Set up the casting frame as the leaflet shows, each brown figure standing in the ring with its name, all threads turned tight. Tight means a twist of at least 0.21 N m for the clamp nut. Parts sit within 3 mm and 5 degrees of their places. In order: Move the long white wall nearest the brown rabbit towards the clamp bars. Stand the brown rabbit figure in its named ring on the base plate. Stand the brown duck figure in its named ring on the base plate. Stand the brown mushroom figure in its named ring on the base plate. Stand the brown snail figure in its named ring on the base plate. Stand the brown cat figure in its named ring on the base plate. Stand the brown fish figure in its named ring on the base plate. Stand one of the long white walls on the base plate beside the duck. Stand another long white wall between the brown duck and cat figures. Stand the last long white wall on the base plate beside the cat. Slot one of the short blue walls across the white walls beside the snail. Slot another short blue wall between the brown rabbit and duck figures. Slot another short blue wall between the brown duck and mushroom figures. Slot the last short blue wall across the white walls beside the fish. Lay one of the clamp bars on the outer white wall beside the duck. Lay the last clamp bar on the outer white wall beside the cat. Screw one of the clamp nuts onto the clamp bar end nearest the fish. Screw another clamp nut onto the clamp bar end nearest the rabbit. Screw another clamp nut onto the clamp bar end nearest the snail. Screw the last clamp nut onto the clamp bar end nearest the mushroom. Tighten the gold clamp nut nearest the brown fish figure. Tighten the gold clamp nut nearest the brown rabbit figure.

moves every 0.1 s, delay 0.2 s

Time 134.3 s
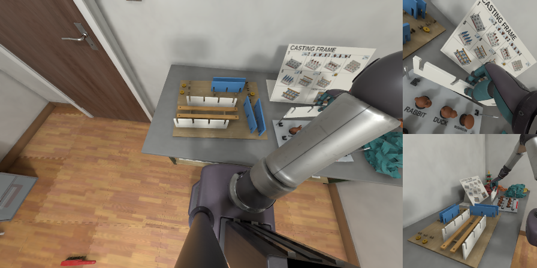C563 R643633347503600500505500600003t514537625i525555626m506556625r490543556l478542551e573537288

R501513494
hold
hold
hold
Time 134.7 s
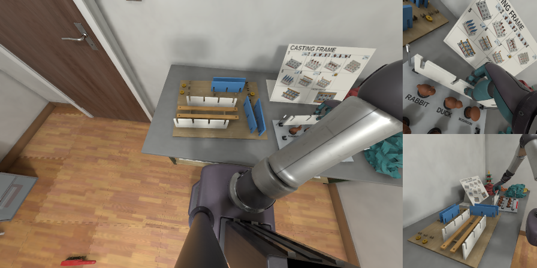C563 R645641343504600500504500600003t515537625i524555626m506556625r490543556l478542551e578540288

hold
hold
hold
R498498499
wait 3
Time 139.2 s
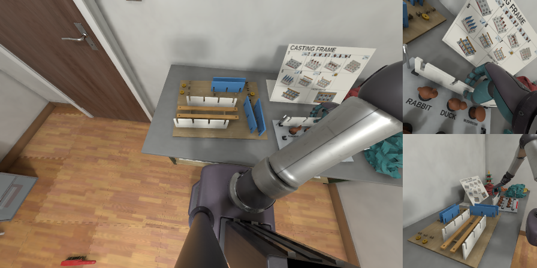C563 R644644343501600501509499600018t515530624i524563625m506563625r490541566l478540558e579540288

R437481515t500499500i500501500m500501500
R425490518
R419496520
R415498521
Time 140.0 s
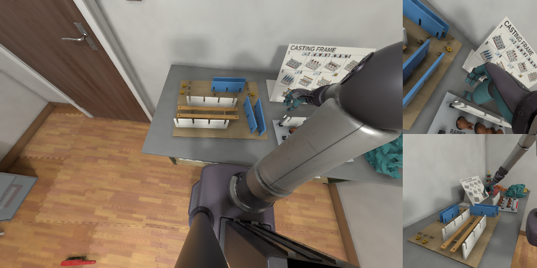C563 R604634355501600501510499600020t515529624i524564625m506564625r490540566l479540559e556529279

R415499521
R415499521
R415499521
R416499521500500501500
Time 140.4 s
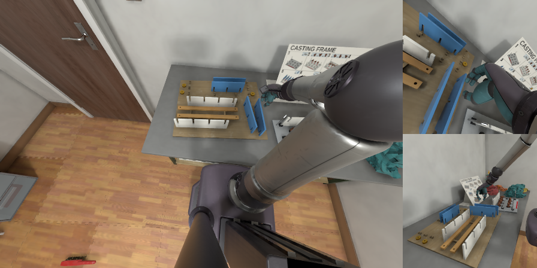C563 R577634362501600501509499600020t515529624i524564625m506564625r490540566l479540559e547526274

R417498521
R418498521
R418498521500499501500e468504511
R418499520
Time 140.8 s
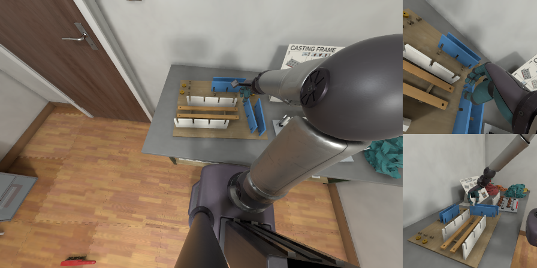C563 R551634370501600500509500600020t515529624i524564625m506564625r490540566l479540559e539526275

R422501519
R432507516
R447512512
R465515508
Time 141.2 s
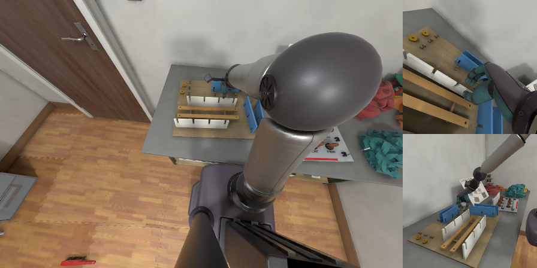C563 R526634377500600500508500600020t515529624i524564625m506564625r490540566l479540559e529528279

R480513504
R491509501
R497504500
hold
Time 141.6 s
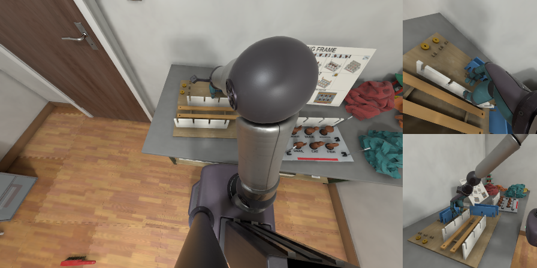C563 R515639380500600500508500600020t515529624i524564625m506564625r490540566l479540559e519531283

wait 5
R502499499
hold
hold
hold
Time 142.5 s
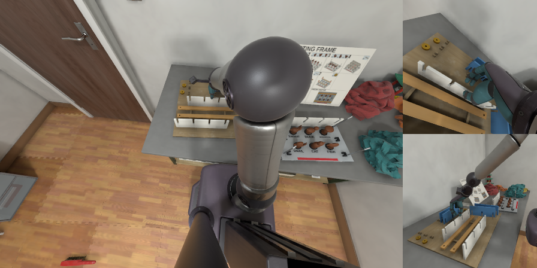C563 R514639380500600500508500600020t515529624i524564625m506564625r490540566l479540559e518531284

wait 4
R501503499
R501508499
R501516499
R501522499
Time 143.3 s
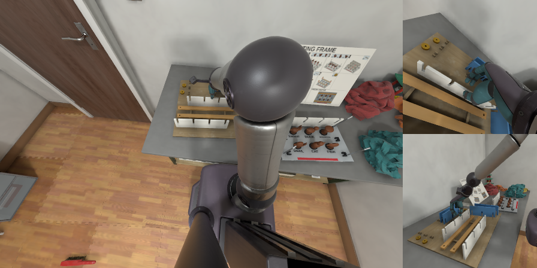C563 R514640380500600500508500600020t515529624i524564625m506564625r490540566l479540559e518531284

R501521498
R501517498
R501510499
hold
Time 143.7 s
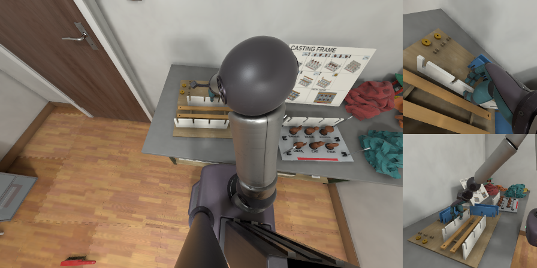C563 R515646380500600500508500600020t515529624i524564625m506564625r490540566l479540559e517533288

hold
Rt500505500i500495500m500495500
hold
Ri500494500m500495500
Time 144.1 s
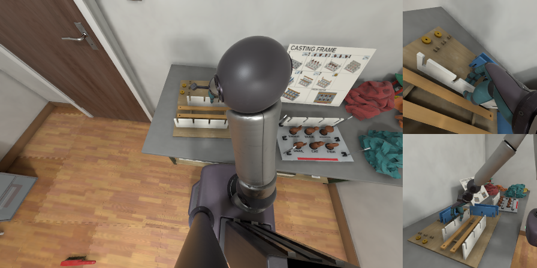C563 R515648380500600500508500600020t515529624i524564625m506564625r490540566l479540559e516534289

Rt500504500i500494500m500495500
Rt500504500i500494500m500495500
Rt500504500i500494500m500495500
Rt500499500i499499500m500495500
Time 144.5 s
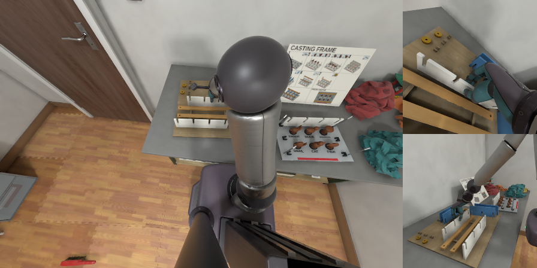C563 R515648380500600500508500600007t515535624i524557626m506558625r490540566l479540559e516534289

Rt501505499i499497499m500498499
Rt501511497i498496498m500497498r500500497l500500498
Rt502516495i499494498m500497497
Rt501514495i499494497m499495497r500500497l501500497
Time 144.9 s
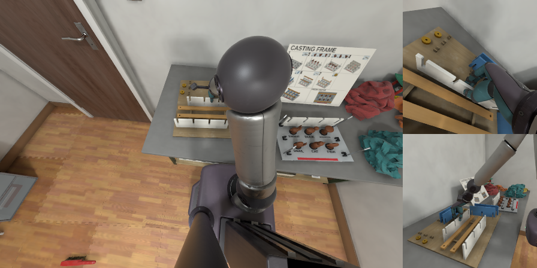C563 R514648380500600500508500600005t515535625i524555626m506555626r490540566l479540559e516534289

Rt501514495i499492497m499493497r500500497
Rt501513496i498491497r500500497l501501498
Rr500500497l500500498
hold
